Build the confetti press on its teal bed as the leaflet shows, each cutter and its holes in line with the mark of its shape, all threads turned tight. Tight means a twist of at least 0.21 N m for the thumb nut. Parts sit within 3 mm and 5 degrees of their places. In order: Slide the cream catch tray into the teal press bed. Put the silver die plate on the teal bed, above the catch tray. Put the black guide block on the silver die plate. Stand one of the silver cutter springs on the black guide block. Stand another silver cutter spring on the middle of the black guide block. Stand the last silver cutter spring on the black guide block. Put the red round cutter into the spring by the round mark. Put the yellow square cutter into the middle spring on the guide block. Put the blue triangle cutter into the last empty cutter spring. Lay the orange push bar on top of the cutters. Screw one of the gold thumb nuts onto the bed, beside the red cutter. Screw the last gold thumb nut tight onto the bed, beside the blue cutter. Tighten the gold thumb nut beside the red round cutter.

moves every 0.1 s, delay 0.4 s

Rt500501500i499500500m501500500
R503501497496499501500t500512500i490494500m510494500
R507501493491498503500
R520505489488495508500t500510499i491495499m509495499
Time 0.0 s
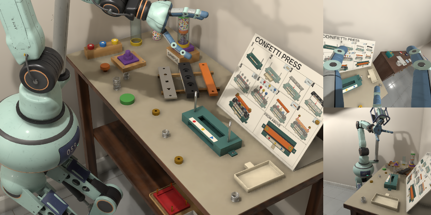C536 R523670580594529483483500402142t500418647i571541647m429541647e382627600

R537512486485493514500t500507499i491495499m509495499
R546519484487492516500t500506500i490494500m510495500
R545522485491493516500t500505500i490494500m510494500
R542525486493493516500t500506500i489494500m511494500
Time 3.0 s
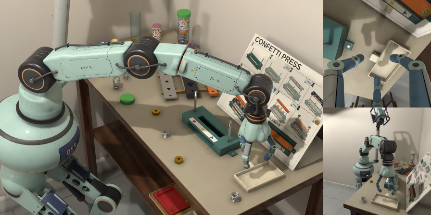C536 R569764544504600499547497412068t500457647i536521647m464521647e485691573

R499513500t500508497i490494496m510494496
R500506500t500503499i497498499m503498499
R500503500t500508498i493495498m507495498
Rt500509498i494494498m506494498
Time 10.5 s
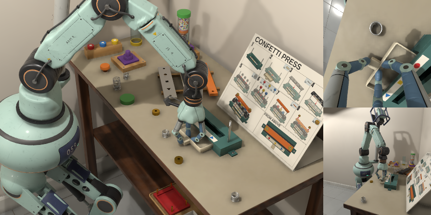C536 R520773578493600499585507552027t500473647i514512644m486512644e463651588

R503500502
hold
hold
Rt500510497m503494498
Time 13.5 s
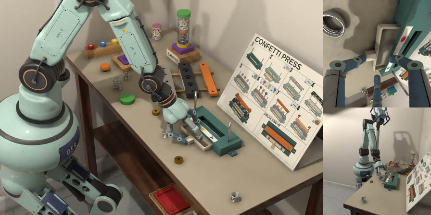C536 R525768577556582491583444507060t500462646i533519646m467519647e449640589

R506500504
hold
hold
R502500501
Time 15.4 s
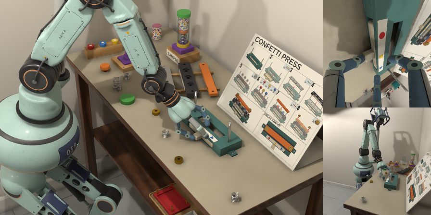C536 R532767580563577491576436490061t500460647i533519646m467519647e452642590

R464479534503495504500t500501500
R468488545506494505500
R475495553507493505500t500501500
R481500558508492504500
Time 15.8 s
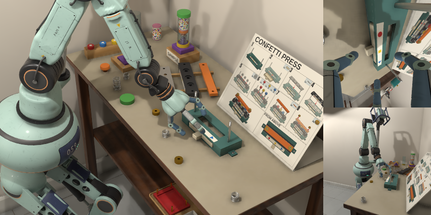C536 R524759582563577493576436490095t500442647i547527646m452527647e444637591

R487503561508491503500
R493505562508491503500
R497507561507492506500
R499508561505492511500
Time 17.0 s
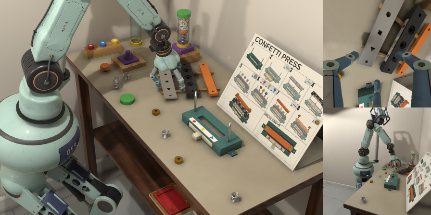C536 R509760648523595520597475505095t500444646i548528646m452528647e444636607

R498503511
hold
R500500500
hold
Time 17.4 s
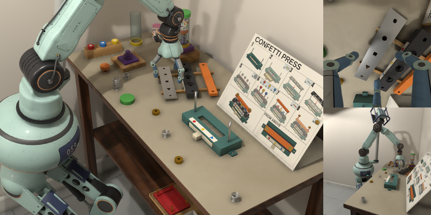C536 R507763666501600500599499511095t500444646i548528646m452528647e454646622

R500502500t500505500i495497500m504498500
R500510499
R500518499500499500500t500504500m504498500
R500521500t500505500i496497500m504498500
R499520500i496497500m504498500
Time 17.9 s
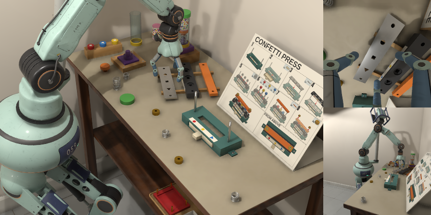C536 R507764668501600500599499511095t500444646i548528646m452528647e455647624

R500513500500500500500t500505500i496498500m504497500
R500505500t500505500i495498500m504497500
R500501500t500505500i496498500m504497500
Rt500505500i496498500m504498500
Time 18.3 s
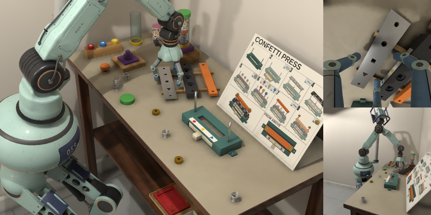C536 R507770668500600500599500512084t500450646i543525646m456525647e458650626

Rt500505500i496498500m505498500
Rt500505500i496497500m505498500
Rt500499500i496497500m504497500
Rt500503499i496497499m504497499
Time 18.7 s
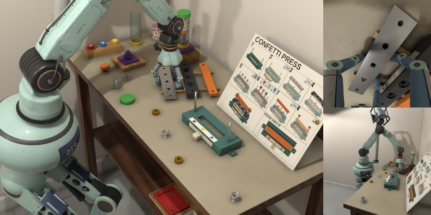C536 R507774668500600500599500512072t500456646i538522646m461522647e459651627

Rt500512497i488492496m512492496
Rt500520495i480488493m519488493
Rt500522494i481487493m519487493
Rt500524493i485485494m515486494
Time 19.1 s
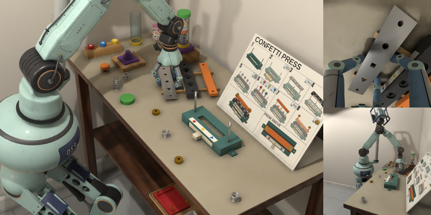C536 R507774668500600500599500512065t500458647i534520647m466520647e459651627

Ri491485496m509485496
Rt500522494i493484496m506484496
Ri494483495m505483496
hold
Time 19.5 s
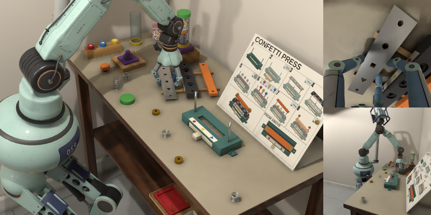C536 R507774668500600500599500512049t500460646i522519644m478519644e459651627

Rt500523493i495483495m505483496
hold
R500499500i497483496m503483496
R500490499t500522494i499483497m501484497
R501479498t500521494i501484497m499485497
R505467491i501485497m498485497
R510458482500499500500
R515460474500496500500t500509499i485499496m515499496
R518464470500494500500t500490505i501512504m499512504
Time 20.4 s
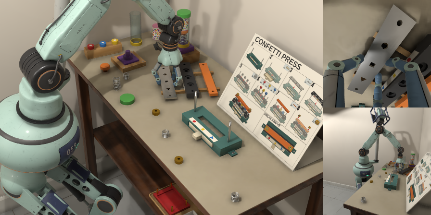C536 R507773668500600500599500512049t500459647i522517645m477516645e459651626

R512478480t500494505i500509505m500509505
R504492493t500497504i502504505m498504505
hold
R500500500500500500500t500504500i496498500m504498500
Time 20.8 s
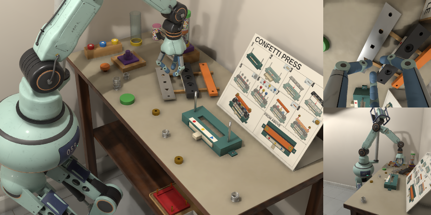C536 R511756661501600500599499515025t500481641i520503641m479503642e453644619

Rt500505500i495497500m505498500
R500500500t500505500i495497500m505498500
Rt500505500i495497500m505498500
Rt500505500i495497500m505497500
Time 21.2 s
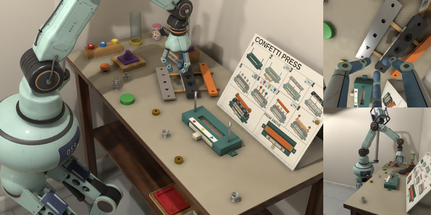C536 R514751655501600500598499518031t500475647i520511647m479511647e451642616

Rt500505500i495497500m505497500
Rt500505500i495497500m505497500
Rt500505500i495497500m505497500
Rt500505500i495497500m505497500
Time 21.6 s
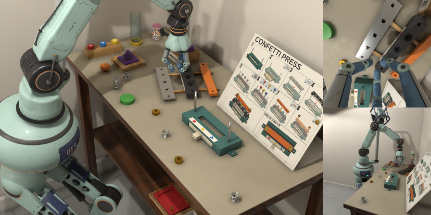C536 R514750655501600501598499518021t500481647i515508647m484509647e451642615

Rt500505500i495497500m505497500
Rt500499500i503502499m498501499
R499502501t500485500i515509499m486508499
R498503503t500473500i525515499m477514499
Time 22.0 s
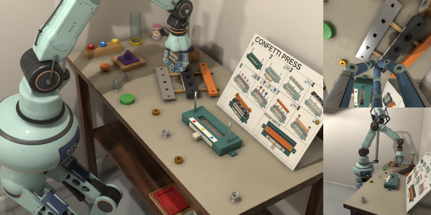C536 R514751655501600501598499518008t500487647i509505647m490506647e451642615

R497504504t500470500i532518500m469518500
R497505504500501500500t500470500i529517500m471517500
R497505503t500480499
R497504503
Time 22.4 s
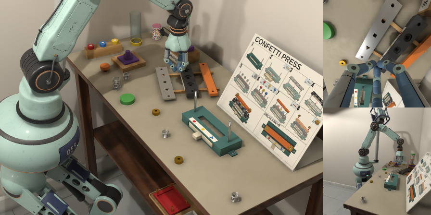C536 R514751655501600501598499518010t500486647i510506647m489506647e451642616

R497504504
R497504504
R497504504
R497504503500501500500
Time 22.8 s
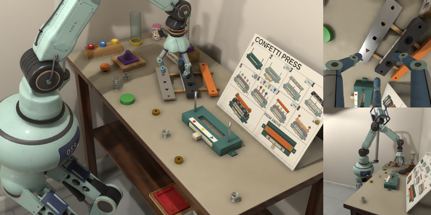C536 R512753657501600501599499517086t500449647i544525647m456525647e452642617

R497504503
R497504504
R497505504
R497505504
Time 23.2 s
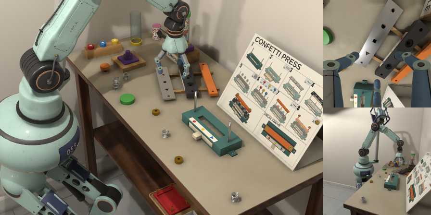C536 R511755659501600501599499517093t500445646i547527647m453527647e452643618

R497504504500501500500
R497504503
R497505503
R497505504
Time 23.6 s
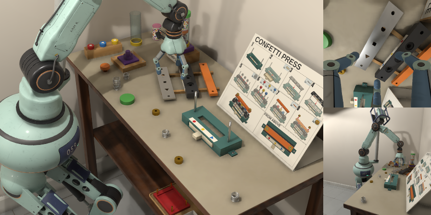C536 R510757660501600501599499516093t500445646i547527647m453527647e452643619

R497504504
R497504504500501500500
R497504503
R497504503
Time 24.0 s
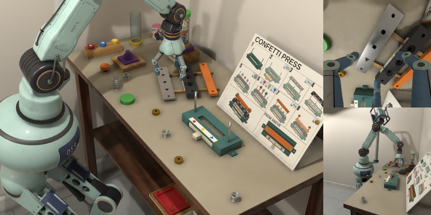C536 R508759662501600500599499515093t500445646i547527647m453527647e453644620

R497504504
R497505504
R497505503
R497505503500501501500
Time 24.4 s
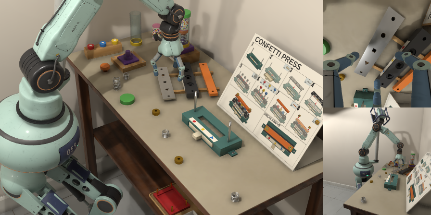C536 R507760664501600500599499514093t500445646i547527647m453527647e453644621

R497504504
R497504504
R498503503
hold
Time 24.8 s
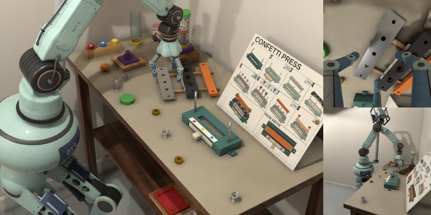C536 R506762665501600500599499514093t500445646i547527647m453527647e454645622

hold
hold
R500509500t500506500i496498500m504497500
R500519500
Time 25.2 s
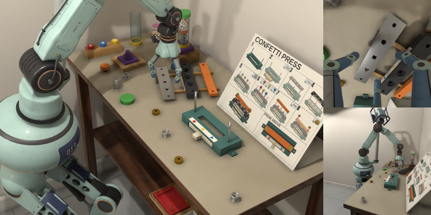C536 R505764667500600500599500513093t500445646i547527647m453527647e454646623

R500522500499500500500t500505500i496498500m504497500
R500519500t500505500i496497500m504498500
R500512500t500505500i496497500m504498500
R500505500t500505500i496497500m504498500
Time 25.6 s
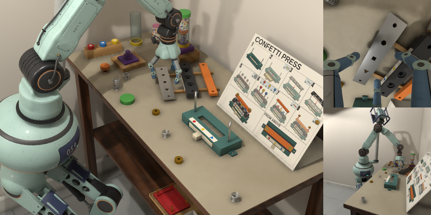C536 R505767667500600500599500513089t500449646i546527647m454526647e455647624

R500502500t500505500i496498500m504498500
Rt500505500i496498500m504498500
Rt500505500i495498500m504498500
Rt500499500i496497500m504497500
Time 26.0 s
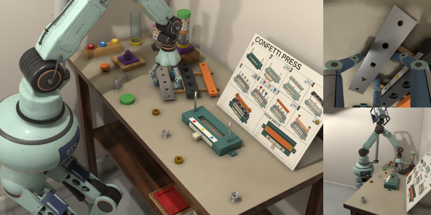C536 R505774667500600500599500513077t500455646i541524647m459524647e459650626

Rt500499500i495497500m504497500
Ri500499500m505497500
hold
Rm505497500
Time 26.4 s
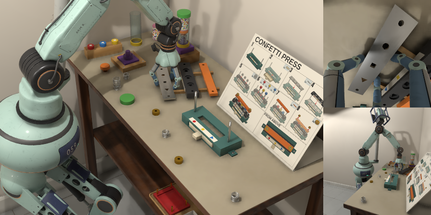C536 R505774667500600500599500513068t500459647i536521647m463521647e459650626

Rt500503500i495497499m504497499
Rt500511498i486492496m512492496
Rt500518495i478487492m520487492
Rt500520494i480486492m520485491
Rt500524493i485485494m516484492
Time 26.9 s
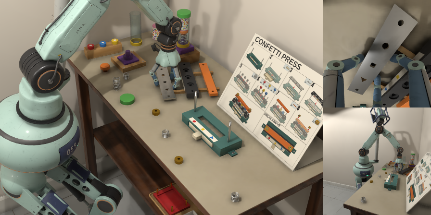C536 R505774667500600500599500513064t500458647i535520647m468520647e459650626

Ri492485496m510484494
Rt500522494i494485496m507483495
Ri494484496m506482495
Ri495483496
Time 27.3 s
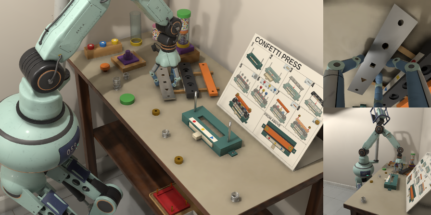C536 R505774667500600500599500513047t500460646i521518644m480518644e459650626

R500499500
R500498500i496483496m505482495
R500496500
R500494500t500524493i497483496m504482495
R500493500i498484496m503482495
R500493500
R500494500i499484496m502482496
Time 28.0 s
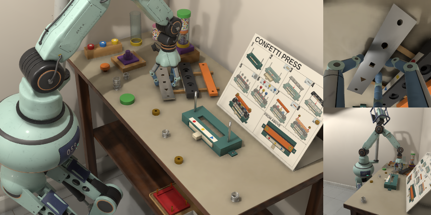C536 R505774667500600500599500513047t500458647i521516645m480516644e459650626

R500495500
R500497500
hold
R500497500
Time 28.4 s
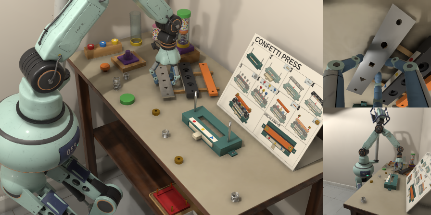C536 R505772667500600500599500513047t500457647i521515645m480515644e458649626

R500489499
R502479497500499500500
R507469490500497500500
R514463482500496500500
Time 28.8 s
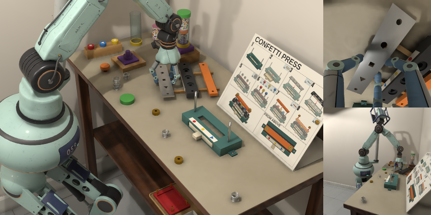C536 R505771667500600500599500513047t500457647i522515645m479515645e457649625

R519462474500495501500
R522463469500494501500
R525466466500493500500
R525471465500492500500
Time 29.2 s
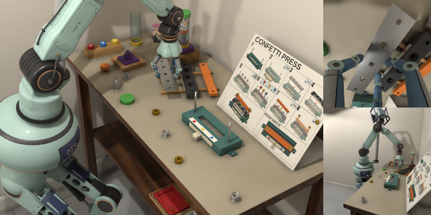C536 R507761664500600500599500516047t500457647i522515645m479515645e454646622

R526474462500492500500
R527477461500492500500t500526492i500484496
R528481458499492500500
R529485457499492500500
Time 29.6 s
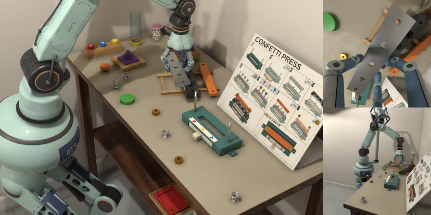C536 R517746650500600500597500526047t500457647i522515645m479514645e451641614

R528490457500493500500
R528495456500493500500
R528500455499493500500
R527505458499494500500
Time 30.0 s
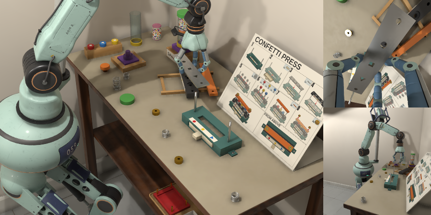C536 R527738634500600500593500536047t500457647i522514645m480514645e452641607

R523511464500495499500
R517515471500496499500
R510517482499497500500
R505515493
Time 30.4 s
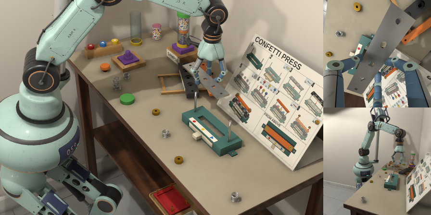C536 R539736615499600501589500546047t500456647i522514645m480514645e458646602

R501509498
hold
hold
R500498501
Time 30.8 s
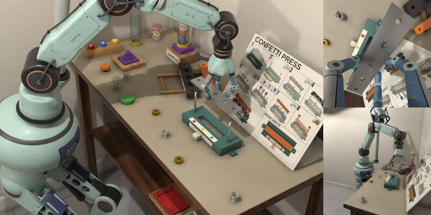C536 R547743601499600500585500552047t500456647i522514645m480514645e465652598

R500498500
R499498498
R498498496
R498499495
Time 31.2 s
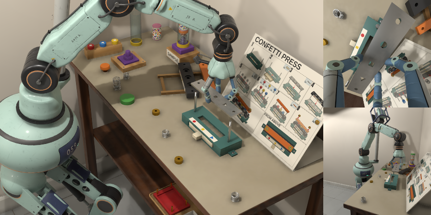C536 R547745601500600500585500552047t500456647i522514645m480514645e466653598

R498499494499500500500
R498499495
R498498495
R498498494
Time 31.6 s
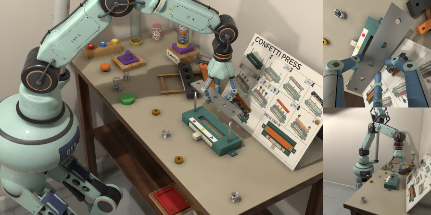C536 R547745600500600500585500552047t500456647i522514645m480514645e466652597

R498499494499501501500
R498499495
R498499495
R498499495
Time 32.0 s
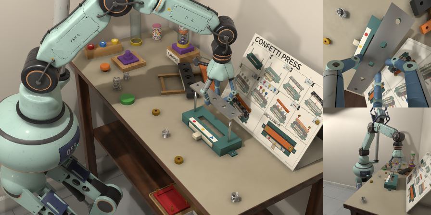C536 R546745598500600499585500552047t500456647i522514645m480514645e465652597

R498499495
R498498495499500500500
R498499495
R498500496
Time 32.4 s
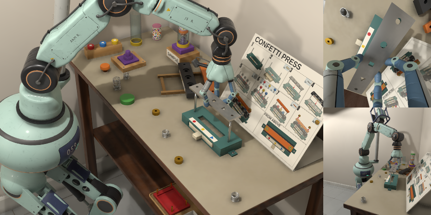C536 R545745596499600499586501551047t500456647i522514645m480514645e465651596

R499500498
R499501499
R499502500
R500503500
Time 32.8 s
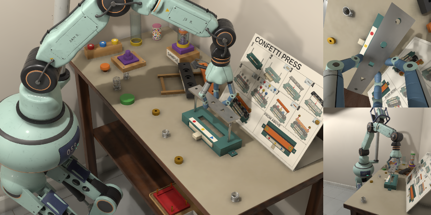C536 R544745593499600498586502551047t500456647i522514645m480514645e464651595

R500503500
R500504500
R500505500
R500505500
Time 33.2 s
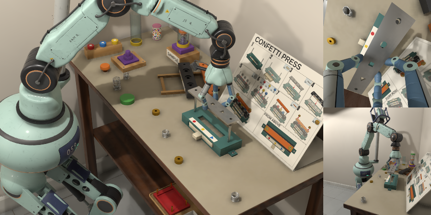C536 R544746593499600498586502551047t500456647i522514645m480514645e464651595

R500504500
R500503500
R500503500
hold
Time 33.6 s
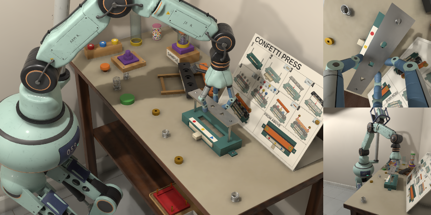C536 R544749593499600498586502551047t500456647i522514645m480514645e465652595

R501500500
R500499500
R498499500
R498500501
